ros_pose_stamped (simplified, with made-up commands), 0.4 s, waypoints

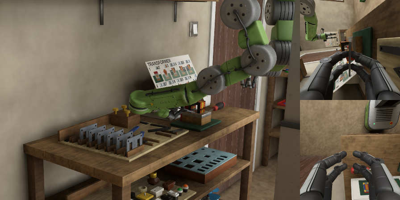R 326 -502 137, 0 0 -100, 1 100 0, 14, tips 18 -15 146, 18 15 146, -18 15 147, -18 -15 147. L 417 21 102, -9 -96 -26, 10 25 -96, 0, tips 18 6 146, 18 -8 146, -18 -7 146, -18 7 146. Base. Camera -511 1512 536, 57 -79 -22, -81 -59 2
right_pose: {position: {x: 0.3256, y: -0.5022, z: 0.1372}, orientation: {x: 0.004, y: 1.000, z: 0.001, w: 0.001}}
right_gripper: {position: 0.0141}
right_thumb: {thumb_x: 0.0184, thumb_y: -0.0151, thumb_z: 0.1463}
right_index: {index_x: 0.0184, index_y: 0.0149, index_z: 0.1464}
right_middle: {middle_x: -0.0184, middle_y: 0.0149, middle_z: 0.1467}
right_ring: {ring_x: -0.0184, ring_y: -0.0149, ring_z: 0.1467}
left_pose: {position: {x: 0.4166, y: 0.0209, z: 0.1017}, orientation: {x: -0.068, y: -0.791, z: 0.609, w: 0.006}}
left_gripper: {position: 0.0000}
left_thumb: {thumb_x: 0.0185, thumb_y: 0.0063, thumb_z: 0.1456}
left_index: {index_x: 0.0184, index_y: -0.0076, index_z: 0.1461}
left_middle: {middle_x: -0.0184, middle_y: -0.0073, middle_z: 0.1458}
left_ring: {ring_x: -0.0184, ring_y: 0.0067, ring_z: 0.1456}
base: {forward: 0.0000, left: 0.0000, turn_left: 0.000}

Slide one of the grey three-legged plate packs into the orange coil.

right_pose: {position: {x: 0.3258, y: -0.5022, z: 0.1372}, orientation: {x: 0.004, y: 1.000, z: 0.001, w: 0.001}}
right_gripper: {position: 0.0142}
right_thumb: {thumb_x: 0.0184, thumb_y: -0.0152, thumb_z: 0.1463}
right_index: {index_x: 0.0184, index_y: 0.0154, index_z: 0.1468}
right_middle: {middle_x: -0.0184, middle_y: 0.0151, middle_z: 0.1468}
right_ring: {ring_x: -0.0184, ring_y: -0.0152, ring_z: 0.1468}
left_pose: {position: {x: 0.4076, y: -0.0095, z: 0.0835}, orientation: {x: -0.002, y: -0.764, z: 0.646, w: 0.005}}
left_thumb: {thumb_x: 0.0184, thumb_y: -0.0233, thumb_z: 0.1259}
left_index: {index_x: 0.0184, index_y: 0.0349, index_z: 0.1135}
left_middle: {middle_x: -0.0184, middle_y: 0.0344, middle_z: 0.1139}
left_ring: {ring_x: -0.0184, ring_y: -0.0332, ring_z: 0.1148}
base: {forward: 0.0000, left: -0.0001, turn_left: 0.000}
